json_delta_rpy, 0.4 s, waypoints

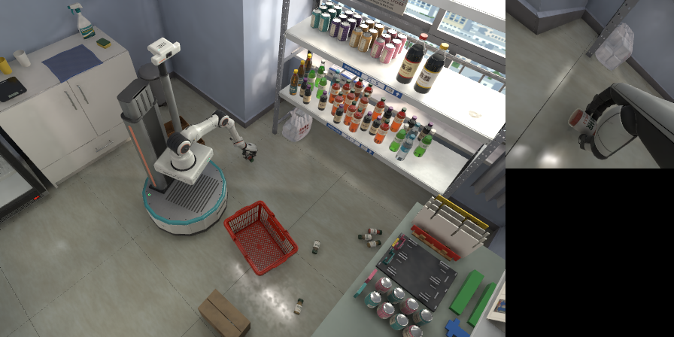R 267 584 97, 4 -14 -99, 45 89 -11, 36, tips 21 38 176, 34 95 177, 9 96 177, -14 61 79, -31 60 72. Base. Camera 1021 -1005 2333, -24 54 -81, 91 42 1

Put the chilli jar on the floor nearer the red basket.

{"arm": {"position": {"x": 0.4, "y": 0.9, "z": -44.1}, "rotation": {"roll": 0.4, "pitch": -0.1, "yaw": 0.0}, "grip": 0.16, "thumb": {"thumb_x": 1.6, "thumb_y": 25.6, "thumb_z": -7.1}, "index": {"index_x": -2.0, "index_y": -12.4, "index_z": -3.5}, "middle": {"middle_x": -0.7, "middle_y": -13.9, "middle_z": -5.0}, "ring": {"ring_x": -0.2, "ring_y": 0.0, "ring_z": -0.3}, "little": {"little_x": 0.5, "little_y": 0.0, "little_z": 0.0}}}
